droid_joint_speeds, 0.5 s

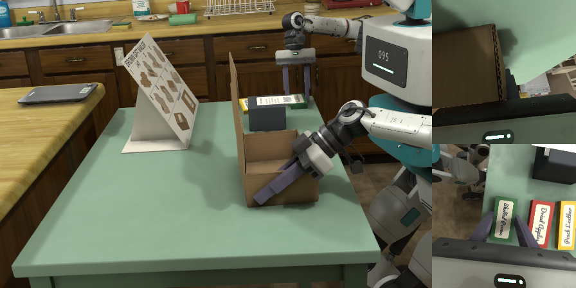R joints 103 120 -90 130 -71 96 -62, 226 -412 17, 7 29 -95, 97 -25 0, 54. L joints 86 64 -94 130 34 -61 72, 544 211 27, 78 -13 -61, 17 99 0, 9. Torso joints 200. Base. Camera 803 1156 557, -16 -91 -38, -97 21 -8

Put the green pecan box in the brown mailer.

[0.00, 0.01, 0.01, 0.00, 0.01, 0.01, -0.01, 0.60, 0.00, 0.00, 0.00, 0.00, 0.00, 0.00, 0.00, 1.00, 0.000, 0.000, 0.000, 0.000]
